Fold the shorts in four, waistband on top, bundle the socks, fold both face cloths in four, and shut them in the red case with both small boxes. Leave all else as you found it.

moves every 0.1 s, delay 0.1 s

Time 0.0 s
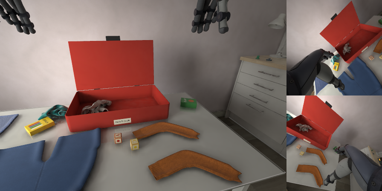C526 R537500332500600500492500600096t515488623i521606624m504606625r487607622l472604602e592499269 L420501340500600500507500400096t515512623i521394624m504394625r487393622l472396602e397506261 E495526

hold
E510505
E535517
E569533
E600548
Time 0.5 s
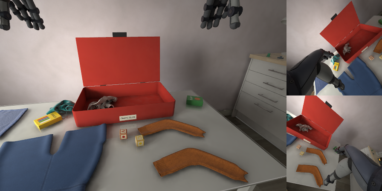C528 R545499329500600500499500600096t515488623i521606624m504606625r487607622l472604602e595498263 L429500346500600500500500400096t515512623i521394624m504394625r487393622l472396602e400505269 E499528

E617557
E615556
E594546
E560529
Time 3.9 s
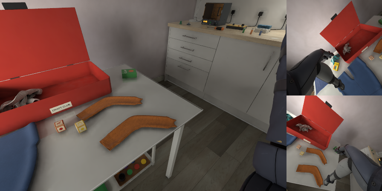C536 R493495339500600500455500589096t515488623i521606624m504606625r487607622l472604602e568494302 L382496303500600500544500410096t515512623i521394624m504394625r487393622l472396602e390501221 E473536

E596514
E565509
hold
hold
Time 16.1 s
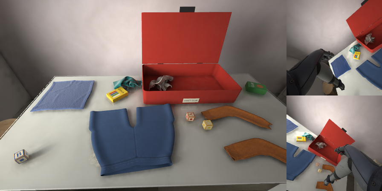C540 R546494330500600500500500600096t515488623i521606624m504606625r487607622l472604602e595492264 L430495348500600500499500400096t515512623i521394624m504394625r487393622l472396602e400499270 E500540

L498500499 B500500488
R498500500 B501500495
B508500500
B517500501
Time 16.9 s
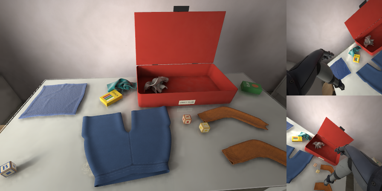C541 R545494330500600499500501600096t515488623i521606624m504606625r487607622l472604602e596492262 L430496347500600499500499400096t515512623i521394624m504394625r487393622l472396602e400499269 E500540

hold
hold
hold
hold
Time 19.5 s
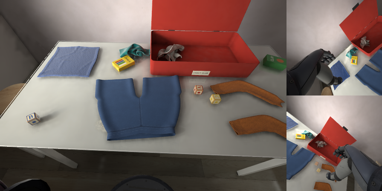C552 R557498324500600500501500600064t515508624i521586626m504587625r488587622l473589609e607492254 L450498363500600500479500402064t515493624i521414626m504413625r488413622l473411609e407497288 E506552

R503537487500490500500t500504500i500496500m500495500r500495500l500495500e525522490 L530533524500512500500t500496500i500504500m500505500r500505500l500505500
R503539487499489501500t500503500i500497500m500496500r500497500l500495500e524523489 L532534523500513500500t500497500i500503500m500504500r500504500l500505500e510513517
R501539487499489501500t500503500 L532534521501513500500t500497500
R501538487500490500500t500501500i500498500m500499500 L532533518501513499500t500501500m500501500
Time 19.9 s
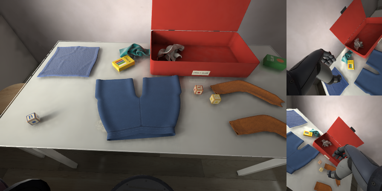C552 R558514318500600500486500599050t515514624i521579626m504578625r488579622l473581609e618501250 L463511373500600499461499408050t515487624i521421626m504422625r488421622l473419609e411503296 E506552

R500537488500490500500t500510499i500493499m500497499r500499500 L532534515500513499500t500494499i500505499m500502499
R499536489500490500500t500503500i500498500m500499500 L531534512500512500500t500498500i500501500m500501500
R499536490499489500500t499500500i500501500 L531533508500512500500t500494500i500503500m500502500
R499535490500489500500t500497500m500501500e513520492 L532533504500513500500t500501500i500498500m500499500e510515512
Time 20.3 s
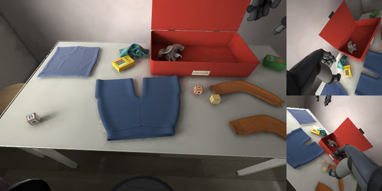C552 R558530313500600501471500596041t515519624i521575625m504576625r488578622l472580609e626512247 L477526379500600500445500416044t515483624i521424625m504423625r488422622l472420609e416509303 E506552

R498535490500489500500t500498500i500502500e512519491 L532533500500513499500m500499500e507514510
R496534491500489500500e510519493 L533533496501512499500e507514510
R494534492500489500500e508518496 L534533493501511500500e508514509
R490532494500488500500 L537532491500511500500e512513510
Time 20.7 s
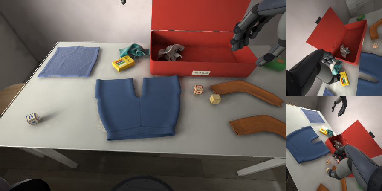C552 R557545310500600500456500590045t515517624i521577625m504577625r488578622l472580609e631520245 L491540379500600500431500428046t515484624i521423625m504423625r488422622l472420609e419516308 E506552

R487531494499488501500 L541531489500511500500e515512510
R483530495499488501500 L544531487500511500500
R481530495500488500500 L545531486500511500500
R478530496500488500500 L546530486500512499500
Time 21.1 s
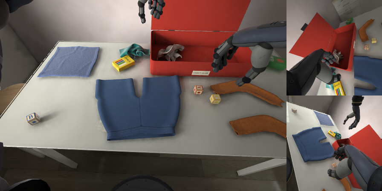C552 R551559307500600500441500580045t515517624i521577625m504577625r488578622l472580609e632525245 L508554374499600500420500440046t515484624i521423625m504423625r488422622l472420609e426521312 E506552

R477529496500488500500 L545530486500512499500e526514509
R477529497500488500500 L543531486500511500500e528514508
R477530497500488500500 L541532486500511500500e528516507
R478530498500488501500 L538533487500511499500e525519506
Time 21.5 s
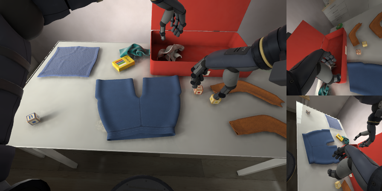C552 R541571306501600500427501569045t515517624i521577625m504577625r488578622l472580609e631526252 L528567368500600500411500455046t515484624i521423625m504423625r488422622l472420609e437528316 E506552

R479531499500488501500 L533534489500511499500
R482532499500488500500 L527535491500511500500
R485534499500488500500e493508519 L522535493500511500500
R489535499501489501500e493510516 L514537495500510500500
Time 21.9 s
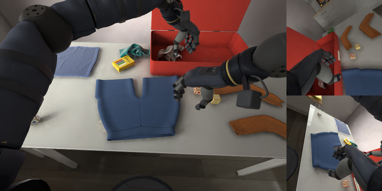C552 R533585305501600499416501554045t515517624i521577625m504577625r488578622l472580609e627529262 L541582363500600500404500470046t515484624i521423625m504423625r488422622l472420609e448537319 E506552

R492536499501491501500 L507540497500508500500
R494539499500495500500 L502543499500505500500
R495541500500498500500 L501545499e501523501
R497539500 L500543500
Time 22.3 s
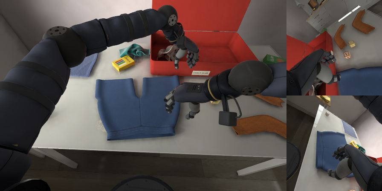C552 R529601305500600500411500545045t515517624i521577625m504577625r488578622l472580609e625534268 L544599362500600499402500480046t515484624i521423625m504423625r488422622l472420609e452548320 E506552

R498535500 L500538500
R499530500 L500533500
R499525500 L500528500
R499518499 L500521500
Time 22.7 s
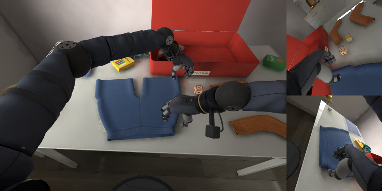C552 R529616305500600500411500545045t515517624i521577625m504577625r488578622l472580609e624542273 L544615362500600499402500480046t515484624i521423625m504423625r488422622l472420609e453557319 E506552

R500513499e498505503 L500514500
R501507500 L499507500e498500499
hold
hold
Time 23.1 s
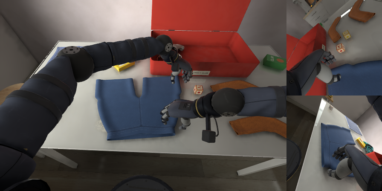C552 R529620305500600500410500545045t515517624i521577625m504577625r488578622l472580609e623545274 L544620362500600500402500480046t515484624i521423625m504423625r488422622l472420609e453560319 E506552

hold
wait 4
R500501500
R499503500 L500502501
R499504501 L501504500
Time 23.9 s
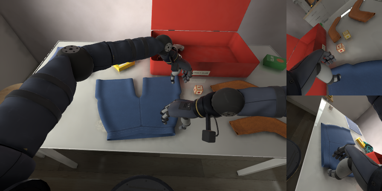C552 R529620305500600500411500545045t515517624i521577625m504577625r488578622l472580609e623545274 L544620363500600500402500480046t515484624i521423625m504423625r488422622l472420609e453559319 E506552

R500505501 L501506500
R500507501 L500507500
R500508501 L500508500501500500500
R499507501 L500507499
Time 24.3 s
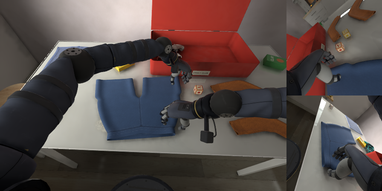C552 R529623305500600500411500545045t515517624i521577625m504577625r488578622l472580609e623546275 L544623363500600500402500480046t515484624i521423625m504423625r488422622l472420609e454561319 E506552

R499506501 L500506499
R500505501 L500504500
R500503501 L500503500
R500501500
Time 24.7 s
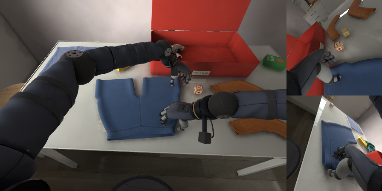C552 R528625306500600500411500545045t515517624i521577625m504577625r488578622l472580609e622548276 L544625363500600500402500480046t515484624i521423625m504423625r488422622l472420609e454562318 E506552

hold
hold
R500501500 L500501500
R500502500 L500502500
R500503500 L500503500
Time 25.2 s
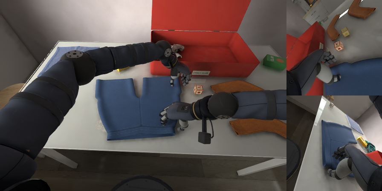C552 R528626306500600500411500545045t515517624i521577625m504577625r488578622l472580609e622548276 L544626363500600500402500480046t515484624i521423625m504423625r488422622l472420609e454563318 E506552

R500503500 L500503500
L500503500
R499502500 L500503500
R499503499 L500503500
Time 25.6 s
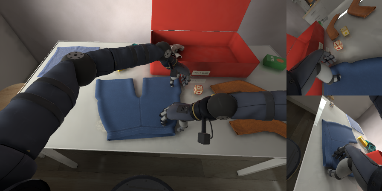C552 R528627306500600500411500545045t515517624i521577625m504577625r488578622l472580609e622549276 L544627363500600500402500480046t515484624i521423625m504423625r488422622l472420609e454564318 E506552

R500503499 L500503500
R500503500 L500503500
R500503500 L500503500
R500503500 L500503500
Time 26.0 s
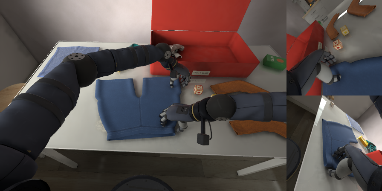C552 R528628306500600500410500545045t515517624i521577625m504577625r488578622l472580609e622550276 L544628363500600500402500480047t515484624i521423625m504423625r488422622l472420609e455565318 E506552

hold
Rm500501501 L499504500t500499501
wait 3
Rr500497500l500497500 Lt500497500i500502500m500502500r500502500l500503500
Rt500506500i500497500m500499500r500494500l500494500 Lt501494499m500501500r500506500l500506500
Rt500502500i500498500m500498500r500498500l500498500 L500503500t500498500m500502500r500502500l500502500
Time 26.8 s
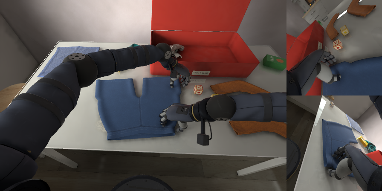C552 R528628306499600501411499545045t515517624i521577625m504577625r488577622l472579609e622550276 L544628363499600501402500480046t515484625i521423625m504423625r488423622l472421609e455565318 E506552

Rt501507499i500496500r500496500l500496500 Lt501492499i500503500m500502500r500504500l500504500
Rt500501500m500498500r500499500l500499500 L500503500t500497500m500503500r500501500l500501500
Rt500504499m500499500r500497500l500497500 L500503500500500499500t501493499i500503500m500501500r500504500l500504500
Rt501512498i500493499m500497500r500497500l500497500 Lt501486497i500507499m500504499r500504500l500503500
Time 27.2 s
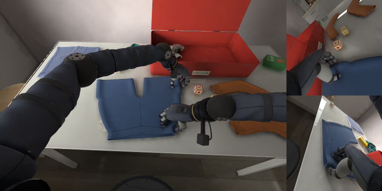C552 R528628306499600501410499545037t515522624i521574625m504575625r488572622l472574609e622550276 L544628363499600500402499480039t515480624i521426625m504426625r488427622l472426609e455564318 E506552

R501503500t501519495i500490498m500495499 L500504501t501482496i500508498m500504499l500503500
Rt501514497r500497500l500497500 Lt501487498i500506499r500503500l500503500
Rt500504499i500495499r500497500l500497500 Lt500496500i500502500m500502500r500503500l500503500
Rt500496502i500498500m500499501r500496500l500496500 Lt499503502i500500501r500503500l500504500
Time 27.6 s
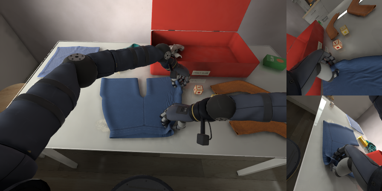C552 R528628306499600501411499545016t516537620i521567624m504569624r488569622l472571609e622550276 L544629363500600500402500480019t517466621i521434624m504430624r488431622l472429609e455565318 E506552

R501503499t499494503i500500501 L499503500t498504502i500499501m500502501r500503500
Rt500494502m500501501 L499504500t498505502r500503500l500503500
Rm500500501r500498500l500498500 Lr500503500l501503500
Rt500498501 Lm500501500
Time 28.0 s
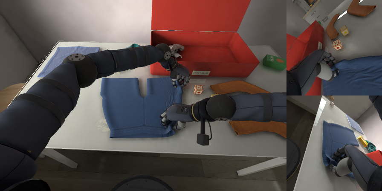C552 R528628306499600501411499545019t515533623i520567624m504568624r488566622l472568609e622550276 L544628363500600501402501480019t517467623i521434625m504432625r488435622l472433609e455565318 E506552

Rt500497501i501501501m500500501r500501500l501500500 Lt499505501i500499500r500499500l500499500
Rt500495501i501502501m500502501r500504500l500504500 Lt499508501i500497500m500498500r500495500l500495500
Rt500494501i501504501r500506500l500506500 Lt499510501i500496500m500497500r500493500l500492500
Rr500505500l500505500 Lr500494500
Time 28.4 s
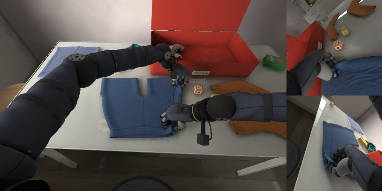C552 R528628306499600501411499545026t515527624i521567625m504568625r488567622l472569609e622550276 L544628363500600501402501480023t516469623i521432625m504432625r488434622l472432609e455565318 E506552

R500503500t500497500i500504500m500503501 Lt499509501
Ri500504500 Lt499508502
Rt500498500i500504501l500501500 Lt499508502
Rt500501500i500503501m500502501r500497500l500498500 Lt500503501i500502500m500502500r500502500l500502500
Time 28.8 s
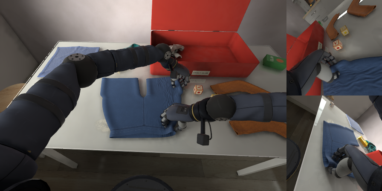C552 R528628306499600501411499545031t515523624i521569625m504569625r488571622l472572609e622550276 L544628363500600501402500480030t515475624i521430625m504430625r488429622l473427609e455565318 E506552

Rt500507499i500499500m500499500r500494500l500495500 Lt501492499i500504500r500505500l500505500
Rt500502500r500498500l500498500 Lt502480495i500509498m500505498
Rt500506499i500497500r500496500l500496500 Lt503473492i500512497m500507498r500504500l500504500
Rt501510498i500494499m500498500 Lt502482494r500503500l500503500
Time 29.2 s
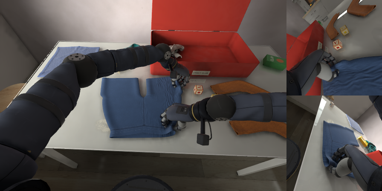C552 R528628306499600501410499545027t515527624i521568625m504568625r488567622l472569609e622550276 L544629363500600501402500480014t516464622i521436624m504433624r488433622l472432609e455565318 E506552

Rt501511497m500498500l500497500 L500504501t500496499i500503500m500503500r500504500l500504500
Rt501506498m500498500r500498500l500497500 Lt499503502i500500501m500501501r500504500l500504500
R501503499t500500501i500498500r500498500 Lt499505502i500498501
Rt499496502i500500501 Lt498506502i500498501r500503500l500502500
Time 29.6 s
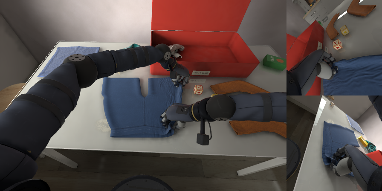C552 R528628306499600501411499545013t516537622i521564624m504565624r488564622l472565609e622550276 L544629363501600501402501480004t517458621i521440623m504438624r488438622l472436609e455565318 E506552

Rt499496502r500498500l500499500 L499505500t498506502i500497501m500500501l500502500
R501504500m500500501l500499500 Lt499506502
Rt500498500r500500499l501500500 Lt499506502i500497501m500498501r500499500l500499500
Rt500498501i501499501m500498501r500503500l500502500 Lt499508503i500495502r500497500l500496500
R501503499t500503499i501499500m500501500r500499500l500499500 Lt499510503i500497502r500496500
Rt501509498i500497499m501500500 L499505500t498510503i500497502m500498501
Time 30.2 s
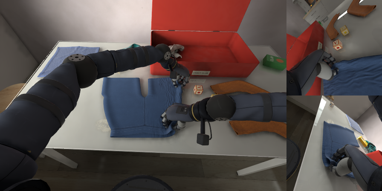C552 R528628307499600501410499545018t515531624i521564625m504565625r488562621l473564609e622550276 L544629363501600501402501480010t516463622i521438624m504437624r488439622l472437609e455565318 E506552

R501504500t501511497i500496499m500499500r500497500l500497500 Lt499510502m500500501
Rt501510498i500495499m500498500 Lt499504502i500500501m500503501r500502500l500502500
Rt501514495i500492498m500497499 L498505501t500495499i500504499m500502499r500506500l500506500
Rt502515494i500490497m500496499r500499500 Lt501486496i500508497m500504498r500506500
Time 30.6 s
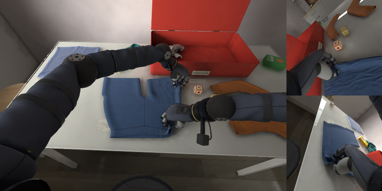C552 R528628306499600501410499545004t516542622i521560624m504562624r488560622l472562609e622550276 L545628363501600501402501480015t515467624i521438626m504438626r488437622l472436609e455565318 E506552

Rt501510496i500492498r500498500l500499500 L499505501t501484495i500509497m500504498r500505500l500505500
Rt501511495i499492497 L500503500t501487496i500507498
Rt502516493i499489496m500496499l500498500 Lt502481492i499510496m500505498
Rt503520490i499486495m500494498r500499500 Lt503476488i499514494m500506497r500501500
